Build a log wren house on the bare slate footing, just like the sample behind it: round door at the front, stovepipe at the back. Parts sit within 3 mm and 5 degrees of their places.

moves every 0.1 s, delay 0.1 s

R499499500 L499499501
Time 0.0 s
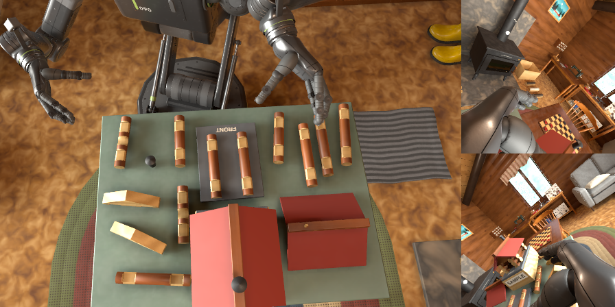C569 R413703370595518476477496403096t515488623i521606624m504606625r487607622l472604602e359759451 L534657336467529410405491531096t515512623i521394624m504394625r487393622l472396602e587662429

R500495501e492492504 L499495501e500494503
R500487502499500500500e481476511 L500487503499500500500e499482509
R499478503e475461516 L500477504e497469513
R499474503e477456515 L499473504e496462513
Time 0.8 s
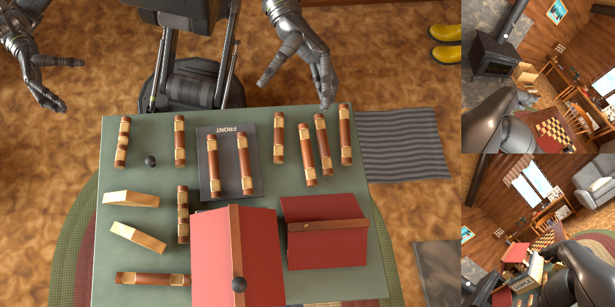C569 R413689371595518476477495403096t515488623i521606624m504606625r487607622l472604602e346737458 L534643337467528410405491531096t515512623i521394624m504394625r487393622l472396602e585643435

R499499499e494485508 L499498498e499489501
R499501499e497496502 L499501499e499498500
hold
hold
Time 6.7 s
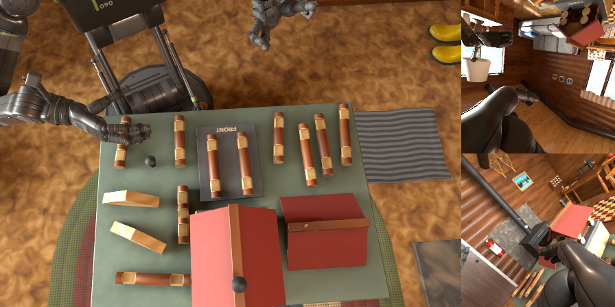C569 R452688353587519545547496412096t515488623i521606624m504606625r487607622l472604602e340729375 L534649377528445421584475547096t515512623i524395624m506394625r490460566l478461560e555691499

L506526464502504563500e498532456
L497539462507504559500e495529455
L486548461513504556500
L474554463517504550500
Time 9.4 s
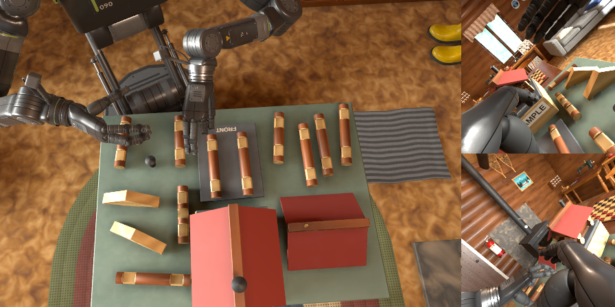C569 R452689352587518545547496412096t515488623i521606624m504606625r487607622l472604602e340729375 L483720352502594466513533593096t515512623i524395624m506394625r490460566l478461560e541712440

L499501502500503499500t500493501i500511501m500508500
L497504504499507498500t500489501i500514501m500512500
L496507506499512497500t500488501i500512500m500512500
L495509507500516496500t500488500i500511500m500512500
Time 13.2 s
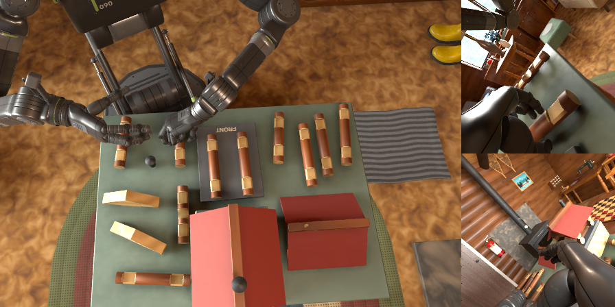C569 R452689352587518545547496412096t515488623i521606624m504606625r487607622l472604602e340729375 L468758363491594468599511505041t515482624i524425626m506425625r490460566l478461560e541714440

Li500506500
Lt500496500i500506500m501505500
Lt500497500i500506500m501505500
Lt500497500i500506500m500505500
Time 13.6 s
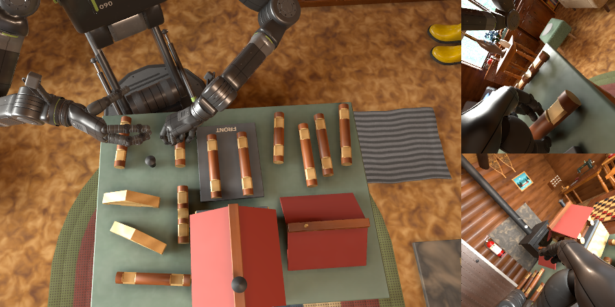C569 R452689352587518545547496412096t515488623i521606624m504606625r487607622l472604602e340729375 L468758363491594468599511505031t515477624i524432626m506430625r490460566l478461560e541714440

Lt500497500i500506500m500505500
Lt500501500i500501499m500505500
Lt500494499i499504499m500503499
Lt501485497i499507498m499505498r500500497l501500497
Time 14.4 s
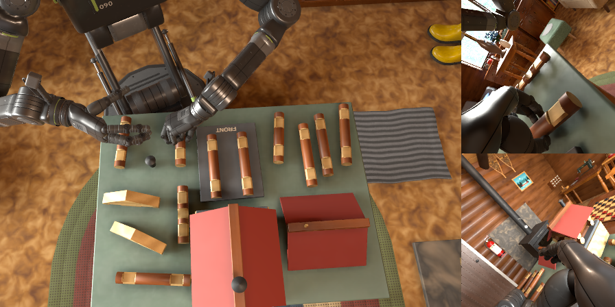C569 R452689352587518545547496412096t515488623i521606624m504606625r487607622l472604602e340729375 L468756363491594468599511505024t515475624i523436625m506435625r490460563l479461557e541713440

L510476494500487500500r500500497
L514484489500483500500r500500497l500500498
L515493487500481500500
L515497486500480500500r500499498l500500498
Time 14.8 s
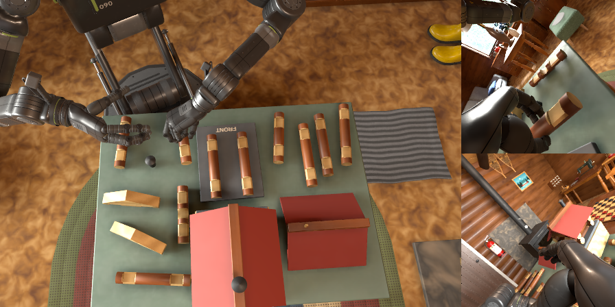C569 R452689352587518545547496412096t515488623i521606624m504606625r487607622l472604602e340729375 L472747361496595468597511521024t515475624i524437626m506436626r490460560l479460554e544708441

L515498486500480500500e503496501
L515498486499481500500
L515498485499480499500r499499499l500499499
L515498486500480500500
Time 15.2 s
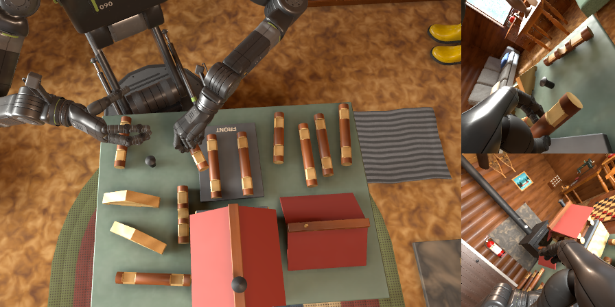C569 R452689352587518545547496412096t515488623i521606624m504606625r487607622l472604602e340729375 L479747354506595468587511548024t515475624i524437626m507436625r491460558l479460552e545707441

L515498486500480500500
L515499486500480500500r500499499l500499499
L514498485499480500500
L515498485499480500500
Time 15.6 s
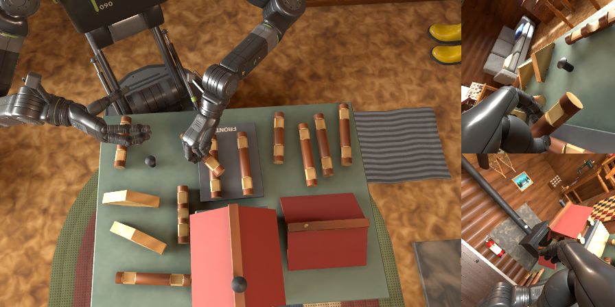C569 R452689352587518545547496412096t515488623i521606624m504606625r487607622l472604602e340729375 L486746348515595471569511571024t515475624i524437626m507436625r490459557l478459552e543709440

L516498485500480499500r500498499
L515498485500481499500
L515498486500481500500
L515498486500480500500
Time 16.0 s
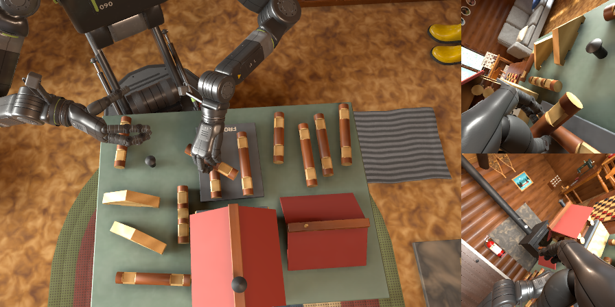C569 R452689352587518545547496412096t515488623i521606624m504606625r487607622l472604602e340729375 L493746341522595477546511588024t515475624i524437626m507436625r490457556l478459551e540711436

L516498485499480499500
L515498485499480499500
L515498485500481500500
L514499486500482500500e488497484
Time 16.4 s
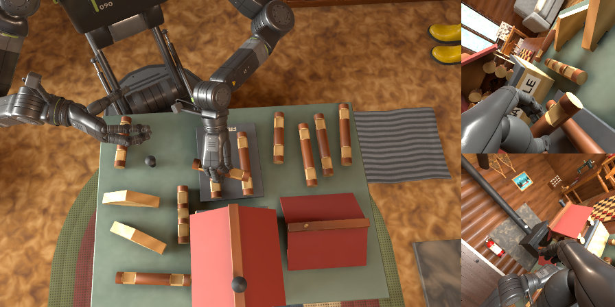C569 R452689352587518545547496412096t515488623i521606624m504606625r487607622l472604602e340729375 L500746335528595484518511598024t515475624i524437626m507436626r490457556l478459551e535713431

L513501487499483499500
L510505491499487499500
L506508495500492500500
L504506499
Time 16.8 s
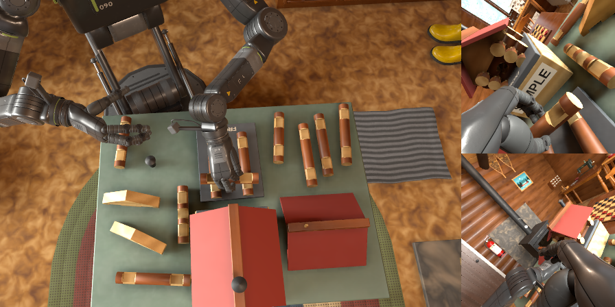C569 R452689352587518545547496412096t515488623i521606624m504606625r487607622l472604602e340729375 L505747329531595491495511599024t515475624i524437626m507436626r490457556l478459551e530712425

L501502500
hold
hold
hold
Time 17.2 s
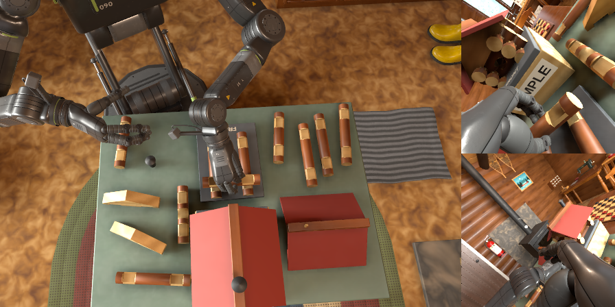C569 R452689352587518545547496412096t515488623i521606624m504606625r487607622l472604602e340729375 L506749328531595492492511599024t515475624i524437626m507436626r490457556l478459551e529713424

L500500500500498499500
L501502499501497499500
L500504499
L500504500
L500505501500500499500
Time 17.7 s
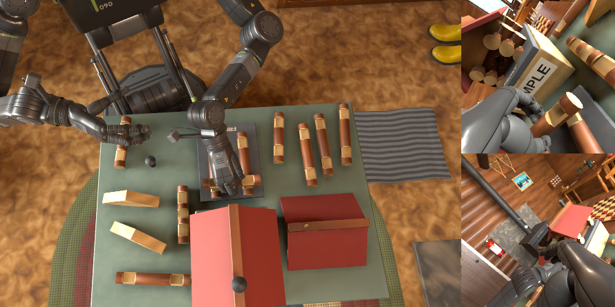C569 R452689352587518545547496412096t515488623i521606624m504606625r487607622l472604602e340729375 L506750328533594494489510599024t515475624i524437626m507436626r490457556l478459551e528713423

L500504502
L500505502
L501504501
L501505501
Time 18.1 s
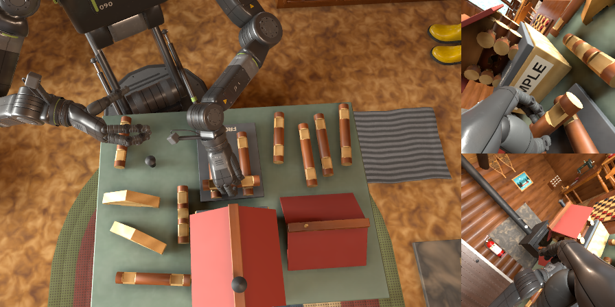C569 R452689352587518545547496412096t515488623i521606624m504606625r487607622l472604602e340729375 L506753328533594494489510599024t515475624i524437626m507436626r490457556l478459551e527714424

L500503501
L500502501
hold
hold
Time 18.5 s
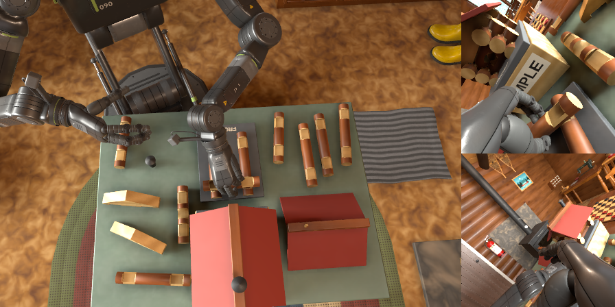C569 R452689352587518545547496412096t515488623i521606624m504606625r487607622l472604602e340729375 L506754328533594494489510599024t515476624i524437626m506436625r490457556l478459551e527715424

hold
R501497502502500499500
R502494503505499497500e501500499
R502489504509498494500e500498498
R503484505515497492500e500497497
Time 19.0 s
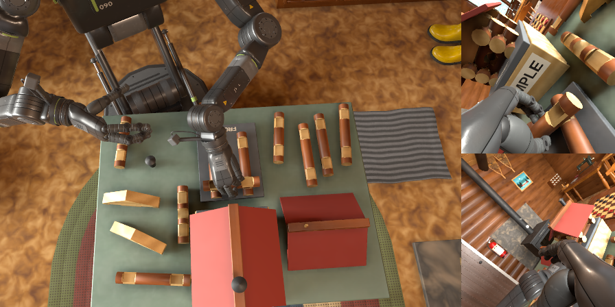C569 R452687353587513547547499412096t515488623i521606624m504606625r487607622l472604602e340729375 L506755328533594494489510599024t515476624i524437626m506436625r490457556l478459551e527715424

R503479505520496489500e501497497
R502475504525494487500e501498497
R501472503531493485500e502497496
R499468499536492483500e502497496
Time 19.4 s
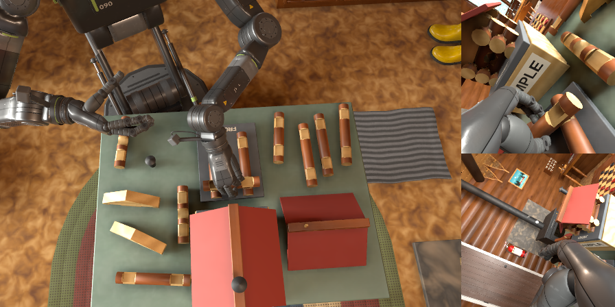C569 R453677354583483552555518418096t515488623i521606624m504606625r487607622l472604602e341728374 L506755328533594494489510599024t515476624i524437626m506436625r490457556l478459551e527715424

R497466494540491482500e502496495
R495466489544490482500e502495494
R493467482549488481500e502495494
R492470474553486480500e503494494
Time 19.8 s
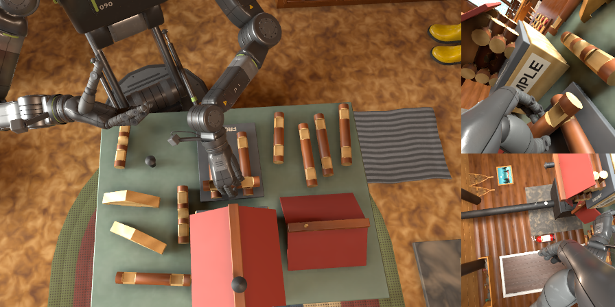C569 R451661350566434536573543447096t515488623i521606624m504606625r487607622l472604602e341726372 L506755328533594494489510599024t515476624i524437626m506436625r490457556l478459551e527715424

R491476467556486479500e503494494 Lt503480495
R491483461559485479500e502494494
R491492457560484478500e502494494
R492500454561484477500e502493493
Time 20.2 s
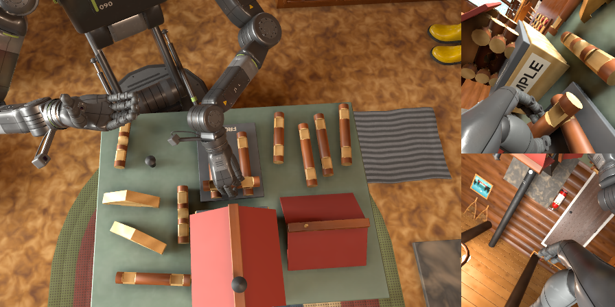C569 R446651332538410479592538502096t515488623i521606624m504606625r487607622l472604602e342724369 L506754328533594494489510599024t515476624i524437626m506436625r490457556l478459551e527715424

R494511451563484475500e502493493
R496522451565485474500e502491493
R496531455564488474500e501491494
R496539461562492476500e499490494
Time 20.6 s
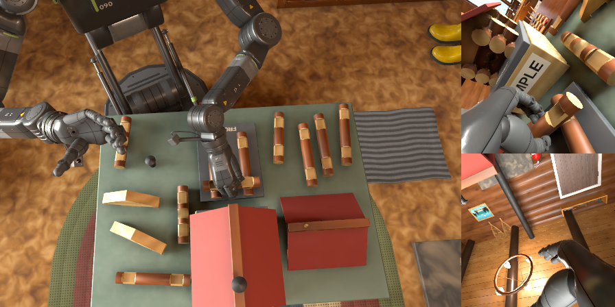C569 R442659309522451416592482535096t515488623i521606624m504606625r487607622l472604602e343720366 L506754328533594494489510599024t515476624i524437626m506436625r490457556l478459551e527715424

R496545468559496478500e499489493
R496548476555500480500e498489494
R494550482552503483500e497489495
R492549490547506486500e497488496
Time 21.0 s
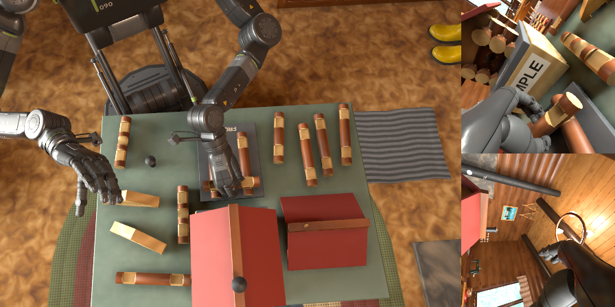C569 R440682295522524405576435501096t515488623i521606624m504606625r487607622l472604602e343716364 L506754328533594494489510599024t515476624i524437626m506436625r490457556l478459551e527715424

R490548497543508490500e496489496
R489543503538509493500e496489496
R489540507535510495500e497490496
R489534510530509497500e497491497
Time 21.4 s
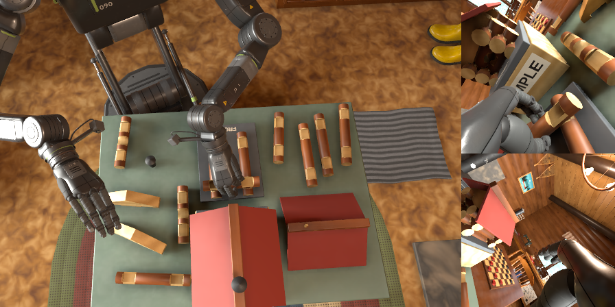C569 R436704295519572433564439453096t515488623i521606624m504606625r487607622l472604602e341712362 L506755328533594494489510599024t515476624i524437626m506436625r490457556l478459551e527715424

R489529512525508498500e497493499
R490523511521508499500e498494499
R492518510517507500500e499495498
R494512509512505501500e499496498
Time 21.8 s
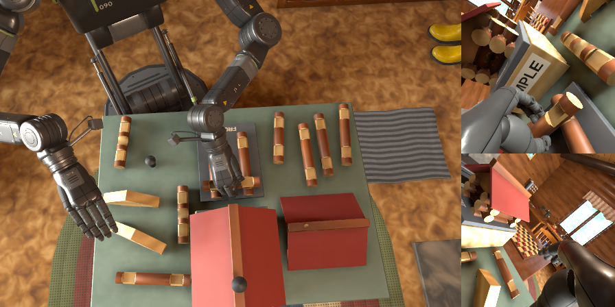C569 R431717300515590460554459427096t515488623i521606624m504606625r487607622l472604602e340709362 L506754328533594494489510599024t515476624i524437626m506436625r490457556l478459551e527715424

R496506506507503500500
R499502504504501500500
hold
hold
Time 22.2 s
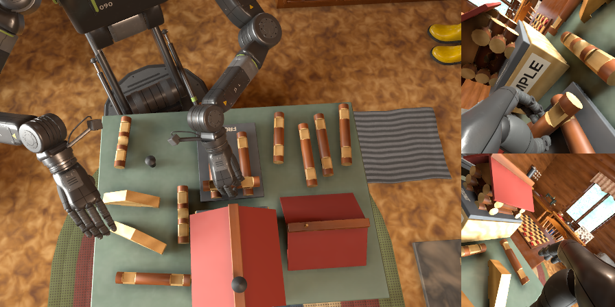C569 R429721302513594469552467421096t515488623i521606624m504606625r487607622l472604602e339708361 L506755328533594494489510599024t515476624i524437626m506436625r490457556l478459551e527715424

hold
hold
hold
R501497502
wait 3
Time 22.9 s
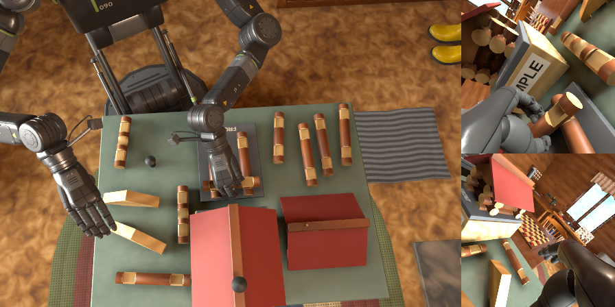C569 R430720303513594469552467421096t515488623i521606624m504606625r487607622l472604602e339708361 L506754328533594494489510599025t515476625i524436626m507435626r490457556l478459551e527715424

Lt502490498i499505499m500504499
Lt501500500i500501500m500501500
R500499501 Lt500501500i500499500m500499500
Lt500501500i500498500m500498500
Lt500502500i500498500m500498500
Lt500502500i500497500m500497500
Lt500508500i500489500m500491500r500502504l500500502
Lt500505500l500501503
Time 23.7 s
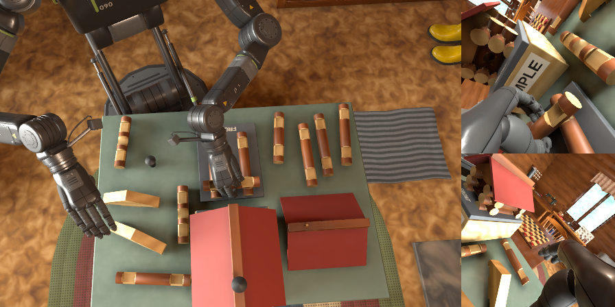C569 R430720302513594469552467421096t515488623i521606624m504606625r487607622l472604602e339708361 L506755328533594494489510599030t515479625i524434626m507433626r490457556l478459551e527716424

Lt500502499i499493499r500502507l501502506
Lt500499499r500500504
Lt500498500r500500504l500500503
Ll500500502
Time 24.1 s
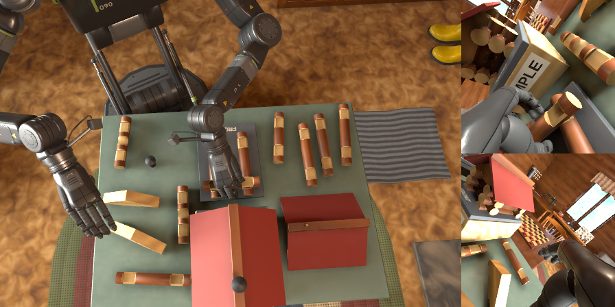C569 R430720302513594469552467421096t515488623i521606624m504606625r487607622l472604602e339708361 L506755328533594494489510599043t515483624i524425625m507425626r490459562l479460556e527716424

L500492501r500500502l500500502
L499482501
L492476504500503500500r500501501
L482477509500510500500r500501501
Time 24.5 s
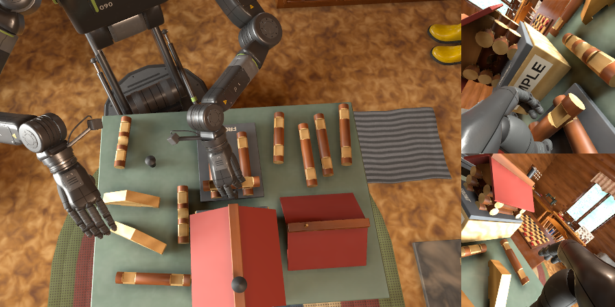C569 R430720302513594469552467421096t515488623i521606624m504606625r487607622l472604602e339708361 L506752328533594494489510599042t515482624i523424625m507425626r490459565l478460559e527714423

L475484514500515501500e509494505
L472492515500518501500r500500501
L471498516500519500500l501501501
L470500516500520500500
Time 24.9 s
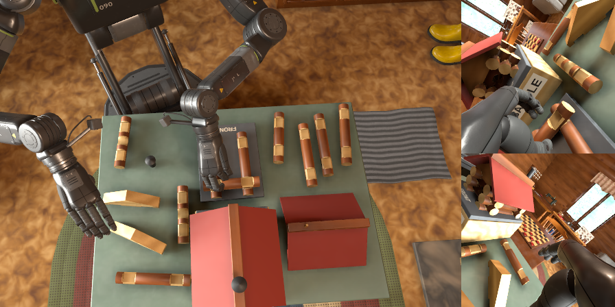C569 R430720303513594469552467421096t515488623i521606624m504606625r487607622l472604602e339708361 L496745332531594488508510599042t515481624i523424625m507425626r490460566l478460559e530712425

L471499515500520501500
L470500515501519501500
L470500516501519501500
L471500516500519501500
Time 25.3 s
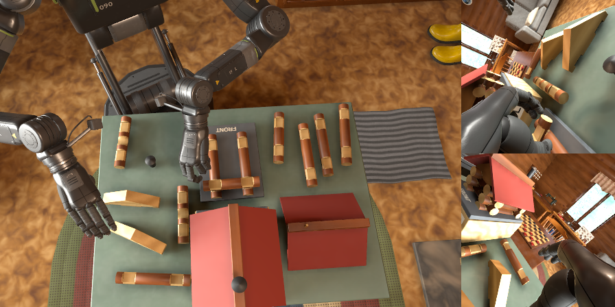C569 R430720303513594469552467421096t515488623i521606624m504606625r487607622l472604602e339708361 L483745338527594480536510593042t515481624i523424625m507425626r490460566l479461560e532713428

L471499516500520501500
L471500515500520501500
L471499515500519500500e501495498
L471499515500519500500
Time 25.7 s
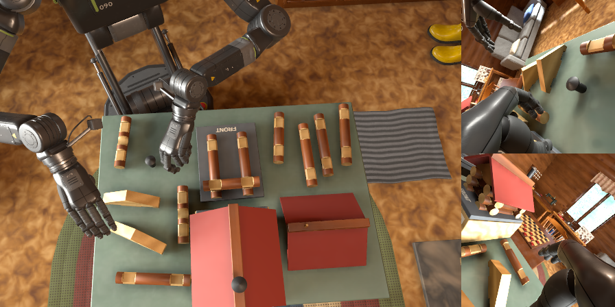C569 R430720303513594469552467421096t515488623i521606624m504606625r487607622l472604602e339708361 L470745344519594473561510578042t515481624i523424625m507425626r490460566l479461560e533713429

L471499515500520501500
L471500515500520501500
L472500515500519501500
L471499515501519501500
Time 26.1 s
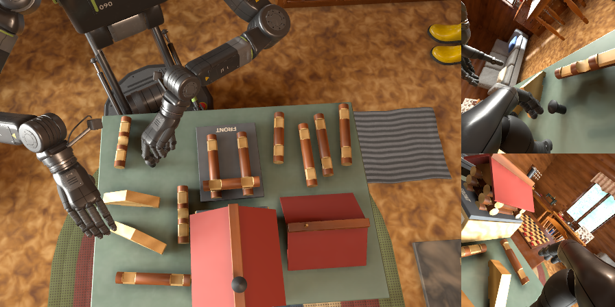C569 R430720302513594469552467421096t515488623i521606624m504606625r487607622l472604602e339708361 L457746350511594469581510558042t515481624i523424625m507425626r490460566l479461560e532711427

L471499515501519500500
L470500515500520500500
L471500514500520501500
L472499514500519501500
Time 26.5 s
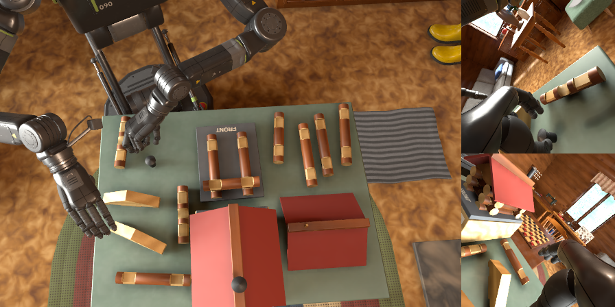C569 R430720302513594469552467421096t515488623i521606624m504606625r487607622l472604602e339708361 L444746356501595468594510533042t515481624i523424625m507425626r490460566l479461560e529710423

L472500515500519501500
L473501514500518500500
L478503511500515500500
L485506508500510501500
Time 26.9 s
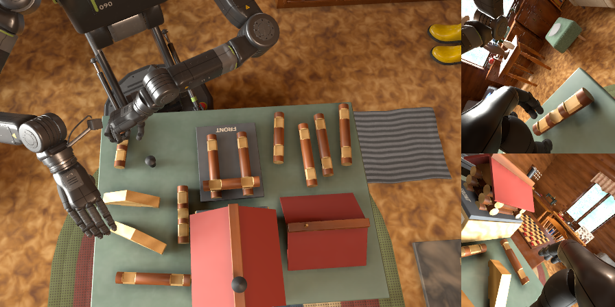C569 R430720303513594469552467421096t515488623i521606624m504606625r487607622l472604602e339708361 L432747361492595469599510506042t515481624i523424625m507425626r490460566l479461560e524710418

L493506505501505501500
L497503503500502500500
hold
hold
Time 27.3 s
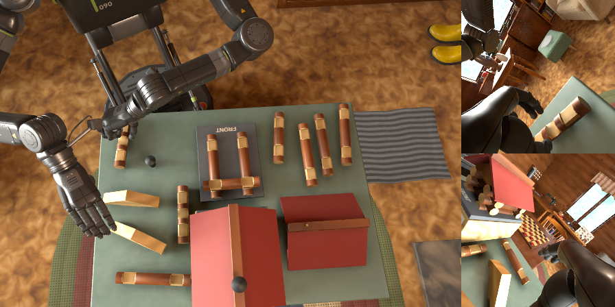C569 R430720302513594469552467421096t515488623i521606624m504606625r487607622l472604602e339708361 L428749363489595470599511496042t515481624i523424625m507425626r490460566l479461560e521711417

hold
L500505499
L499512497
L498517496
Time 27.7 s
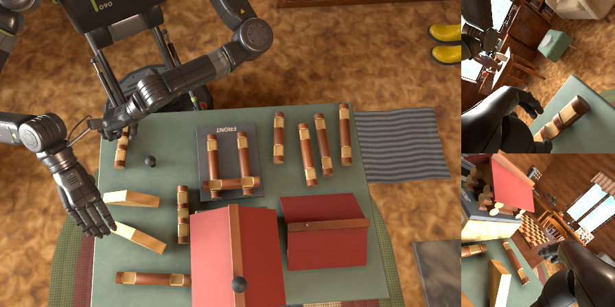C569 R430720303513594469552467421096t515488623i521606624m504606625r487607622l472604602e339708361 L427751363489595470599511496042t515481624i523424625m507425626r490460566l479461560e521712417

L498517495
L499515496
L499510498
L500505500
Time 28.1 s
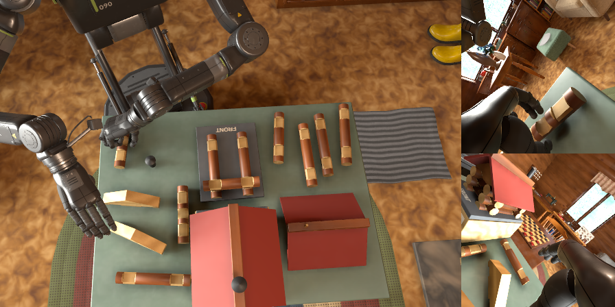C569 R430720302513594469552467421096t515488623i521606624m504606625r487607622l472604602e339708361 L427758361489595470599511496042t515481624i523424625m507425626r490460566l479461560e518715417

hold
hold
hold
Lt500495500i500504500m500506499
L500499501
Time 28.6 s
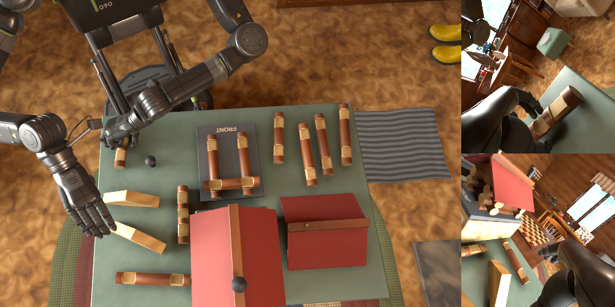C569 R430720302513594469552467421096t515488623i521606624m504606625r487607622l472604602e339708361 L426759360489595470599511496042t515481624i523424625m507425626r490460566l479461560e518716417

Lt500495500i500504500m500506499
Lt500496500i500504500m500505500
Lt500496500i500504500m500504500
Lt500496500i500504500m500504500
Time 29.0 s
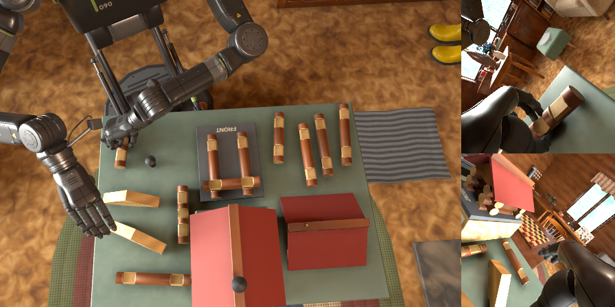C569 R430720302513594469552467421096t515488623i521606624m504606625r487607622l472604602e339708361 L426759360489595470599511496029t515476624i523430625m507432625r490460566l479461560e518716417

Lt500501500i500504500m499500500
Lt500501500i500504500m500499500
Li500502500
Lt501490498m500504499r500500499l500499499
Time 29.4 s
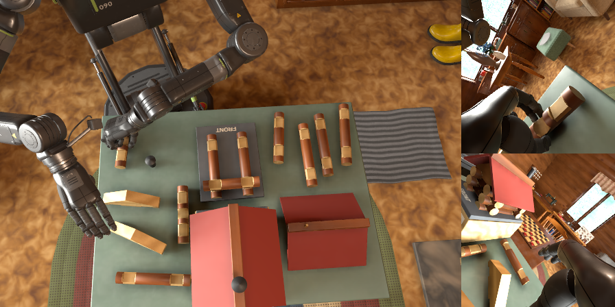C569 R430720302513594469552467421096t515488623i521606624m504606625r487607622l472604602e339708361 L426759360489595470599511496028t515476625i524434625m506432625r490460566l479461560e518716417

Lt501483496i499504499m500508498r500500497l500500498
Lt502479494i499507498m499510497l501500497
L501493501i499509498r500500497l501500497e502494497
L501482503i499510497m499510496r500500497
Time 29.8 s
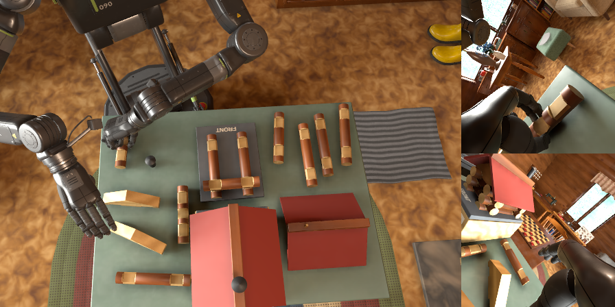C569 R430720302513594469552467421096t515488623i521606624m504606625r487607622l472604602e339708361 L426759360489595470599511496024t516473624i523433626m506433625r490460564l479461558e518716417

L507478507500497500500t501482495r500500497l500500497
L517482512500490500500r500500497
L525489517500484500500
L529493519500482500500m500509497r500499497l500499498
